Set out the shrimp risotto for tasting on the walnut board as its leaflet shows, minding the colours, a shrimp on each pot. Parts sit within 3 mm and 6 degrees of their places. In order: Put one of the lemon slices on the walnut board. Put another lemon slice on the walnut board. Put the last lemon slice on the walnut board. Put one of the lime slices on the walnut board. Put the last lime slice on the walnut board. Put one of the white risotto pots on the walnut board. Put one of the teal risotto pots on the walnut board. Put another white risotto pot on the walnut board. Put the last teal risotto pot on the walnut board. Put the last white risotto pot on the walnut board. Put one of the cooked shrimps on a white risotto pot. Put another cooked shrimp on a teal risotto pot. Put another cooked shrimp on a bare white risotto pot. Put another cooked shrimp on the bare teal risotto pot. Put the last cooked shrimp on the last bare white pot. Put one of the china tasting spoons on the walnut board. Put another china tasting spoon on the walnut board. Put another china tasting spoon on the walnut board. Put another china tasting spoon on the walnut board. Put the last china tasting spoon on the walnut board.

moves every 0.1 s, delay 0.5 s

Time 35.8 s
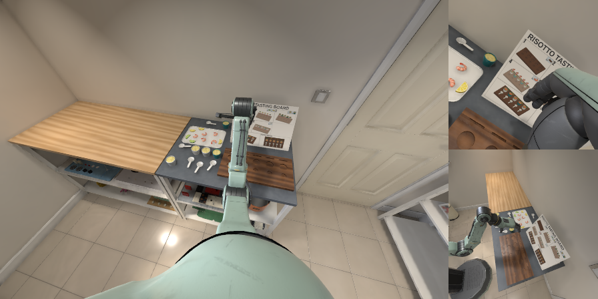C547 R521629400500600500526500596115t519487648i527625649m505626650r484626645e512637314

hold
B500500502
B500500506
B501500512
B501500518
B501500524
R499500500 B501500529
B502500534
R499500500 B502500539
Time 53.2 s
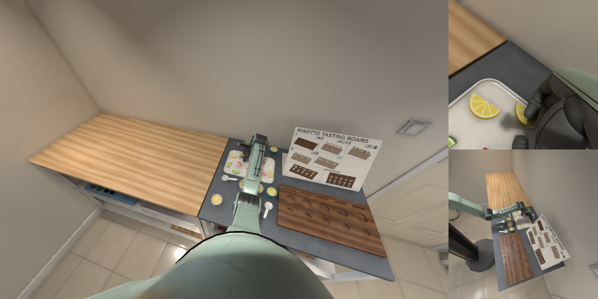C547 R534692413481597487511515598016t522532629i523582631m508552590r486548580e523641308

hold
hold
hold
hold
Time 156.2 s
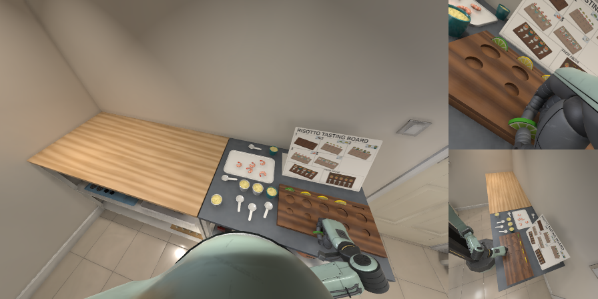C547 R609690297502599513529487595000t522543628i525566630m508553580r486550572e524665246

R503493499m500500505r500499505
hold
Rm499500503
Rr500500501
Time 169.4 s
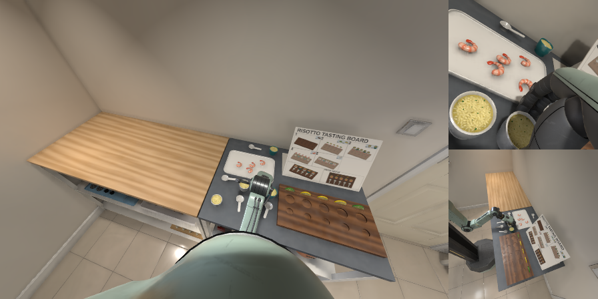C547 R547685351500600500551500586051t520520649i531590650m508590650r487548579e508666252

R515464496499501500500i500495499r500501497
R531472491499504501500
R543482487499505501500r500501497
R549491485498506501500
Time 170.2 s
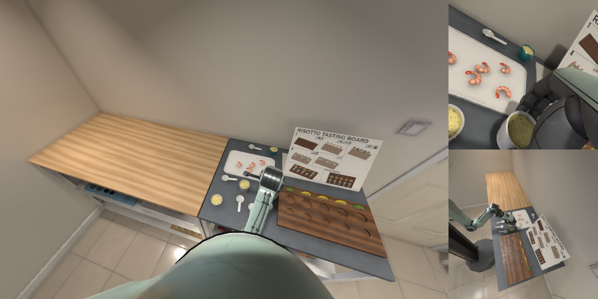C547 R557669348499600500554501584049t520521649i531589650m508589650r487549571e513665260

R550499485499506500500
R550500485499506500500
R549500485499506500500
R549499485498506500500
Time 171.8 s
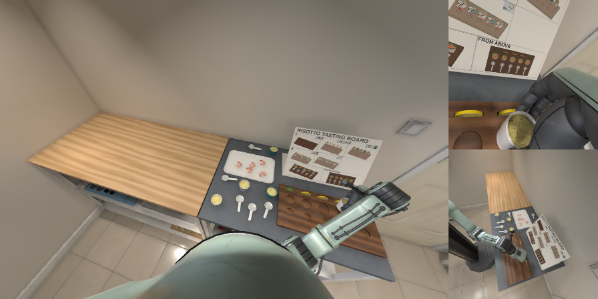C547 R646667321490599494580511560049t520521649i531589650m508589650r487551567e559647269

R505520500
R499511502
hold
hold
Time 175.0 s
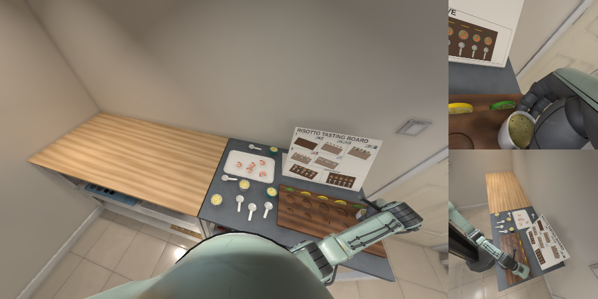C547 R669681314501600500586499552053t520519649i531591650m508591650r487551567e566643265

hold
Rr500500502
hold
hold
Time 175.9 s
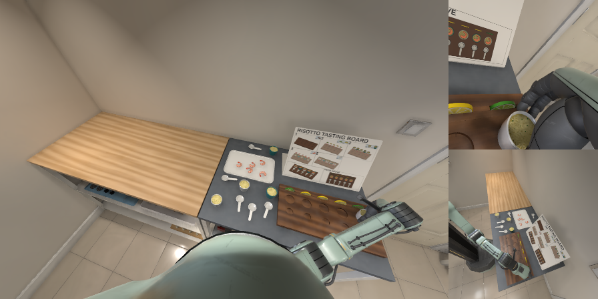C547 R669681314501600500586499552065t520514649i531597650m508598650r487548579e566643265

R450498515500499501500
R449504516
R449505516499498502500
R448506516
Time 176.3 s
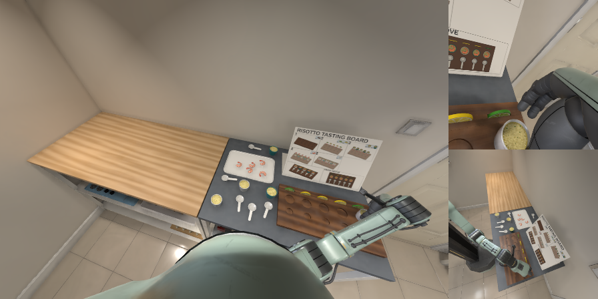C547 R664670316502600500585499552069t520512649i531600650m508601650r487548579e566643266

R448506516500499501500
R448506516500499501500
R448506516
R449506516500498501500
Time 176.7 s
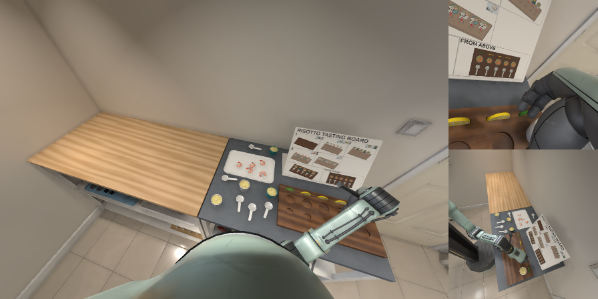C547 R643668322502600500585498553069t520512649i531600650m508601650r487548579e553651267

R449506516
R448506516
R448505515500499502500
R448505515500498502500
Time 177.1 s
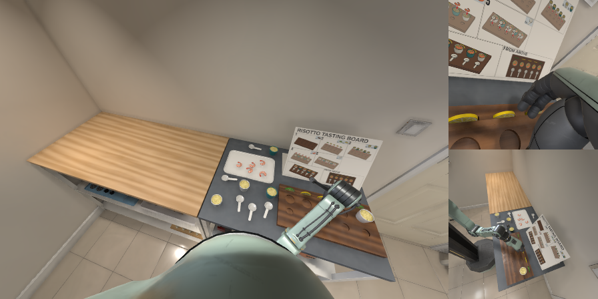C547 R620670329502600500584499554069t520512649i531600650m508601650r487548579e539658266

R450505516
R450505516500499501500
R452506515500498501500
R461507512
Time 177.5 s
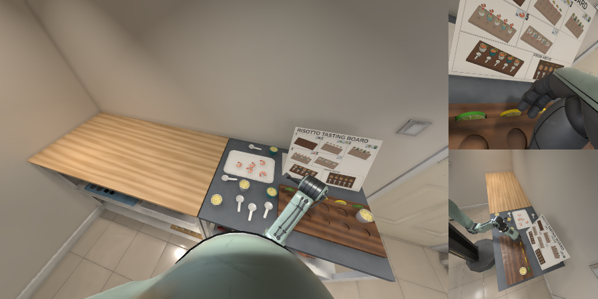C547 R597673336501600500583499556069t520512649i531600650m508601650r487548579e526662264

R472508508
R486506504
hold
hold
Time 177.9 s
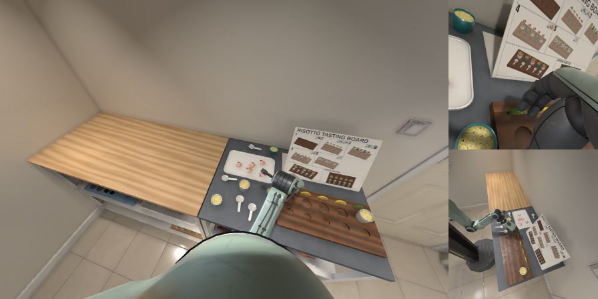C547 R575675343501600500582499557069t520512649i531600650m508601650r487548579e516665261

R500500500
hold
R500502500
R500505500
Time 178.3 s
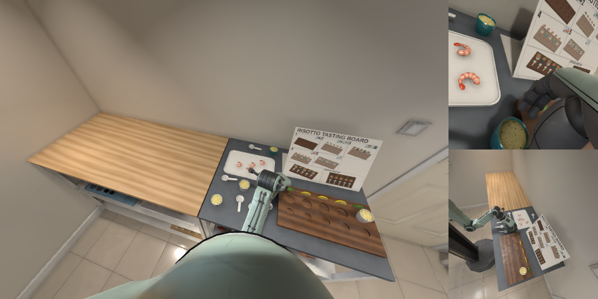C547 R565677346500600500581500558069t520512649i531600650m508601650r487548579e512665258

R500511500
R500515500
R500514500
R500511500
R500506499
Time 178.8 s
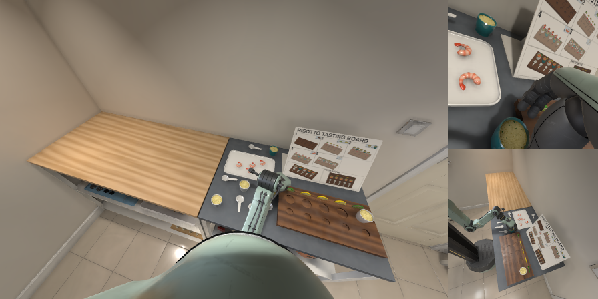C547 R565678346500600500581500558069t520512649i531600650m508601650r487548579e512665258

hold
hold
Rt500502500i500498500m500498500
Rt500505500i500495500m500495500
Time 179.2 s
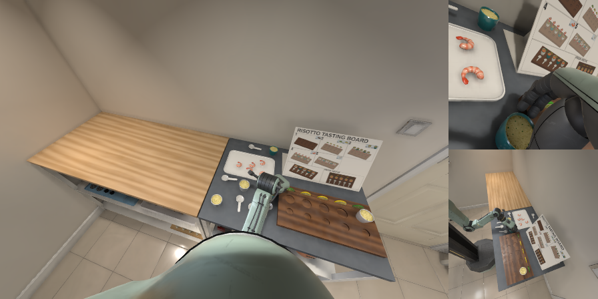C547 R565683346500600500581500558069t520512649i531600650m508601650r487548579e510666256

Rm500495500
Rt500504500i500495500m500495500
Rt499504500i500495500m500495500
Ri500495500m500495500
Rt500504500i500495500m500495500
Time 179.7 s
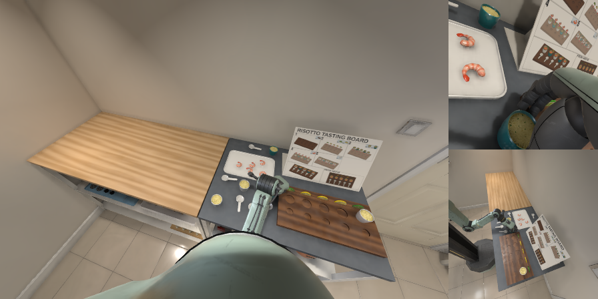C547 R565685346500600500581500558067t520513649i531599650m508600650r487548579e510666255

Rt500504500i500495500m500495500
Rt500500499i499500500m500499500
Rt500504499i499499499m500499499
Rt501508499i499497500m500497499r500500497
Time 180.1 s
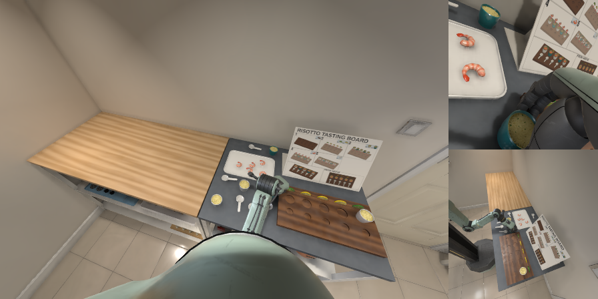C547 R565685346500600500581500558055t520518649i531593650m508593650r487548579e510666255

Rt501511499i500495499m500495498r500500496
R500498500
R500492500t500510499i500494499m500494499r500500497
R503485500m500495499r500500497
R514480497r500500497
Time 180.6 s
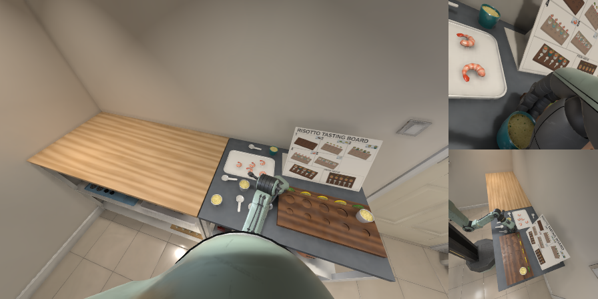C547 R565685346500600500581500558051t519520648i530590650m508590650r487548579e510666255

R527480492499501501500r500501497
R539486488498501502500r500501497
R547492486498501502500
R549496486499501501500r500501497
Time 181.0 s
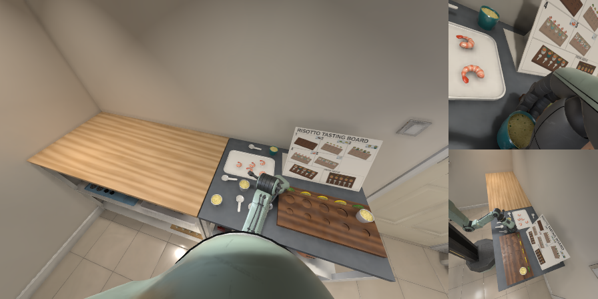C547 R565682346500600500581500558049t520521649i531590650m508589650r487549575e510666255

R549497485499502501500
R549496485499502501500
R549496485499501501500r500502499
R549497485499501501500
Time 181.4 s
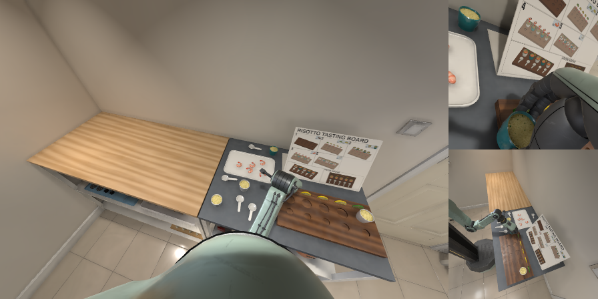C547 R579676342498600499582502557049t519521649i531589650m508589650r487549571e516665261

R549496486499502501500
R548496486
R548496485499501500500
R548497485499502501500
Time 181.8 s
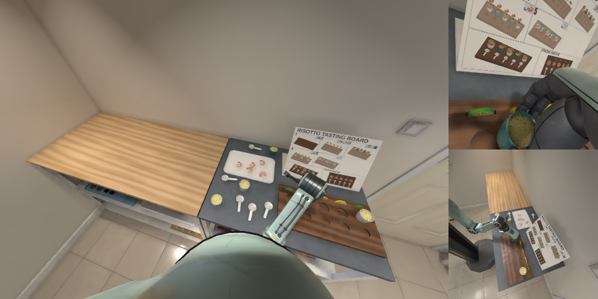C547 R600674335495600497583506556049t519521649i531589650m508589650r487550568e527662265

R548496486499502501500
R547498486499501501500
R544501487499501500500
R530508491
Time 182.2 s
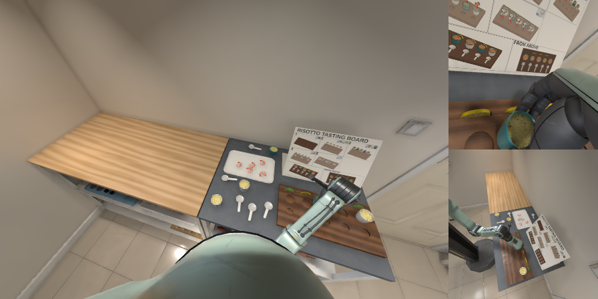C547 R622673328492600496584509554049t519521649i531589650m508589650r487552568e540657268

R514515495500501499500
R503511499
hold
R499500501
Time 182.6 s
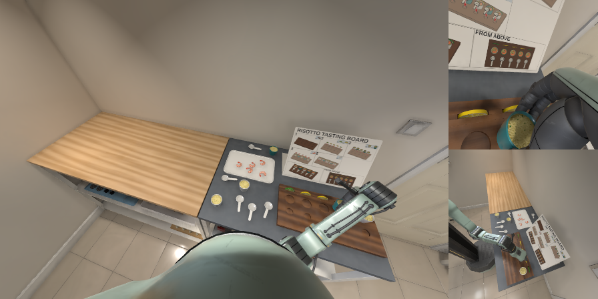C547 R643672322489599494584512552049t519521649i531589650m508589650r487552568e555649270

hold
hold
R499503500
R499507500500500501500
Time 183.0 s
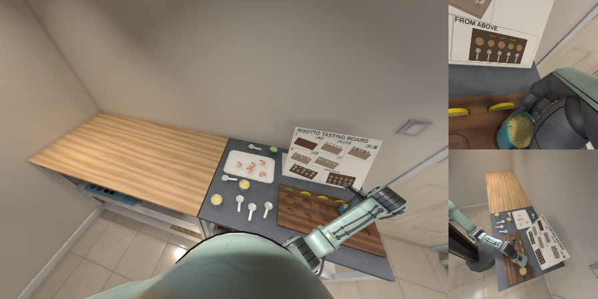C547 R650677320489599494585512551049t519521649i531589650m508589650r487552568e560646269

R500507500
R501505500
R501503501
R501501501500500499500
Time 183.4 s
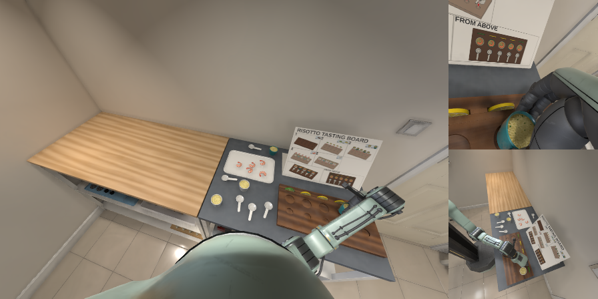C547 R650677320490599494585512551049t519521649i531589650m508589650r487552568e559646269

R501500501502500497500
R499501500503500495500
R497501498504500493500
R496502498504500493500
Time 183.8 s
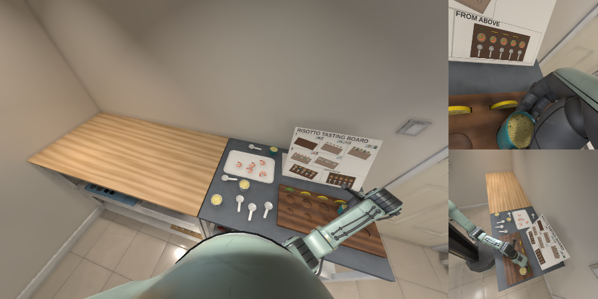C547 R650680320489599494585513551049t519521649i531589650m508589650r487552568e559647269

R497502498503500496500
R498502499
hold
R500501500
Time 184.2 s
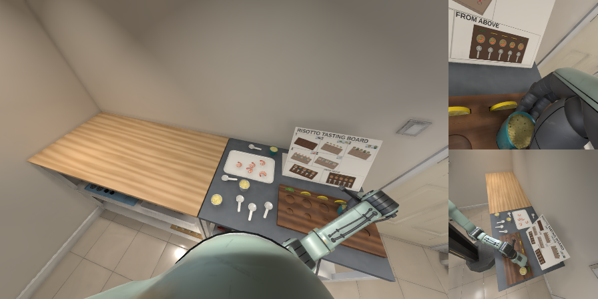C547 R650680320494600497585507552049t519520649i531589650m508589650r487552568e557648268

hold
R500500500
hold
hold
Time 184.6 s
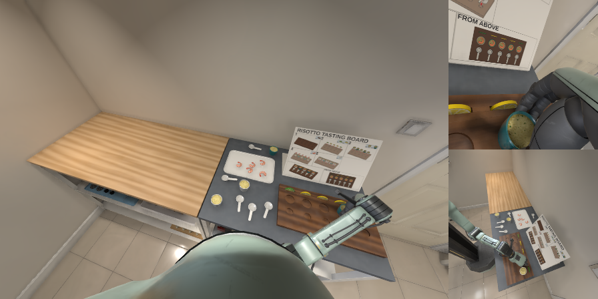C547 R649681320500600501586500552049t519520649i531589650m508589650r487552568e552652265

Rt501506500i500498500m500498500
Rt499500500i500499500m500499500
Rt500499500i500501500m500501500
hold
Rt500499500i500501500m500501500
Rt500499500i500502500m500502500
Rt500495500i500505500m500506500r500500501
Ri500506500m500507500r500498505
Rt501497500r500499506
Ri499503500r500499506
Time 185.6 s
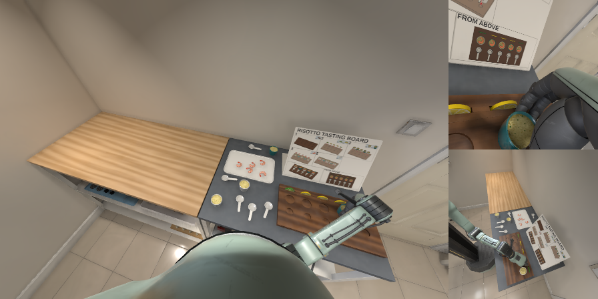C547 R649681320499600500586500552053t519518649i531591650m508591650r487552568e553652265

Rr500499506
Rr500498505
Rr500498504
hold
hold
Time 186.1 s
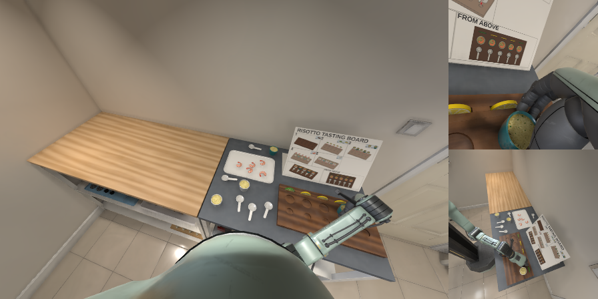C547 R649681320499600500586500552064t519514649i531596650m508597650r487551573e553652265

R500486500t500497500i500503500m500503500
R497473501
R486469505t500498500
R471473509
R460483512499499500500
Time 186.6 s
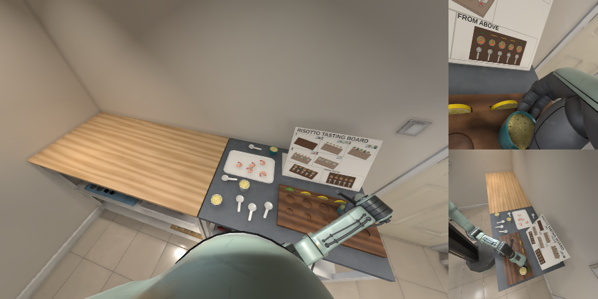C547 R649681320499600500586500552064t520514649i530597650m508598650r487548579e553652265

R453494514
R451501516500499501500
R451504515500499501500
R451505515
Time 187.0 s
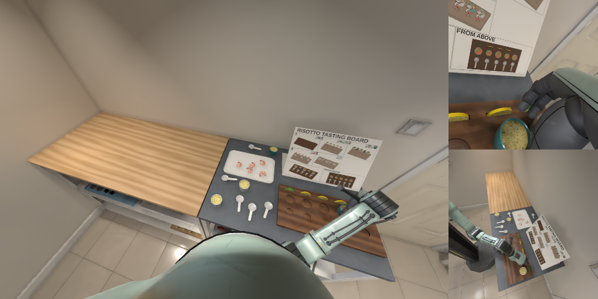C547 R647672321500600501586500552069t519512649i530600650m508600650r487548579e553651267

R451505515500499501500
R451505515500498501500
R451504516
R451504516
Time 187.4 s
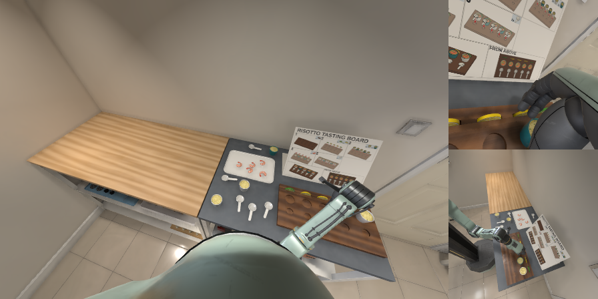C547 R628668327500600500585499553069t520512649i530600650m508601650r487548579e543656267

R451505515499499501500
R452505514
R452504515500499501500
R452504515500498501500
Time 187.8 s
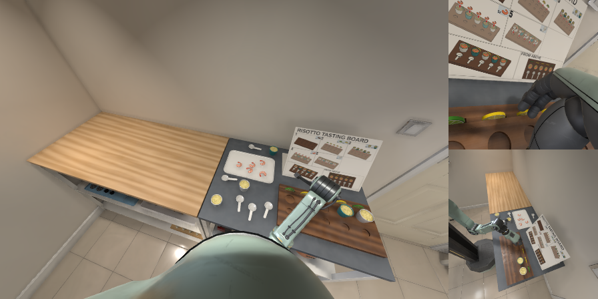C547 R606670333500600500584499554069t520512649i530600650m508601650r487548579e530661265

R452504515
R452504515
R452504515500499500500
R452504515
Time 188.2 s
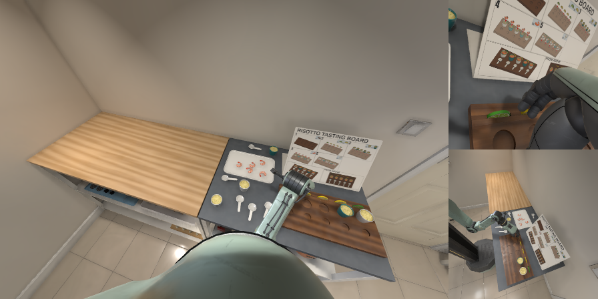C547 R584671340500600500584500555069t520512649i530600650m508601650r487548579e519664263

R452504515500499501500
R453504514
R455504514500498501500
R464506511
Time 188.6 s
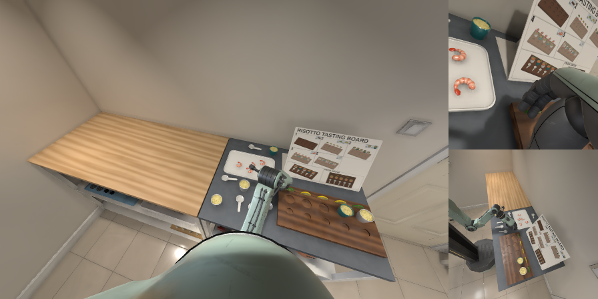C547 R562673347500600500583500556069t520512649i530600650m508601650r487548579e512665261

R475507508
R487505504
hold
hold
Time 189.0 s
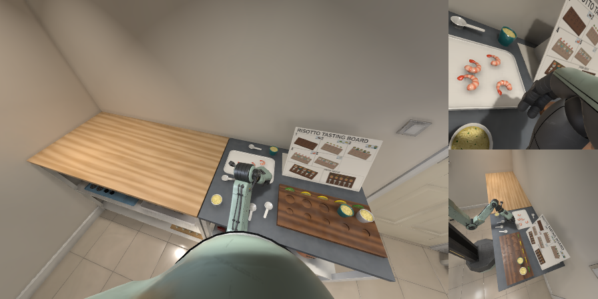C547 R541675353501600500582499557069t520512649i530600650m508601650r487548579e507665261

hold
R500502500
R500505500
R500511500
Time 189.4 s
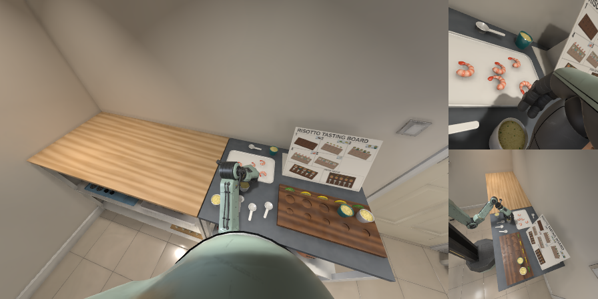C547 R529677357501600500582499558069t520512649i530600650m508601650r487548579e505665262

R500516500
R500515500
R500510500
R500505500
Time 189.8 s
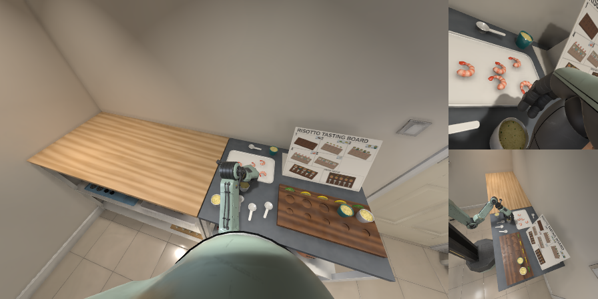C547 R529678357500600500581500558069t520512649i530600650m508601650r487548579e505665262

hold
hold
R500500499t500502500i500498500m500498500
Rt500505500i500495500m500495500
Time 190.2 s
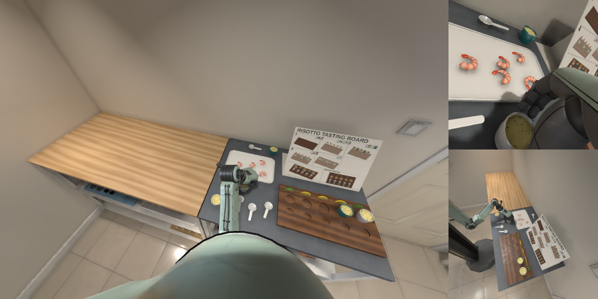C547 R529683357500600500581500558069t520512649i530600650m508601650r487548579e505665259

R500500500t500505500
Rt500505500i500495500m500495500
Rt500504500i500495500m500495500
Rt500504500i500495500m500495500
Rt500504500i500495500m500495500
